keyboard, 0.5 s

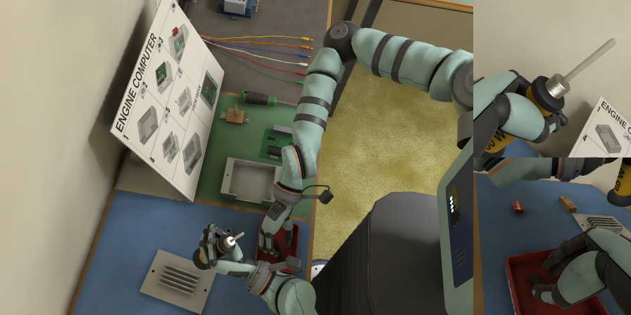R 157 904 300, 29 87 -41, -82 0 -57, 21, tips 13 22 105, 17 56 105, 3 57 106. L 1 762 289, -40 -13 91, 89 15 42, 0, tips 12 -40 101, 17 -35 102, 3 -37 102. Base. Camera 1736, 6 86 50, 100 -6 0

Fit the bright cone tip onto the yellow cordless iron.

R> a18 r55 w47 i3 j2
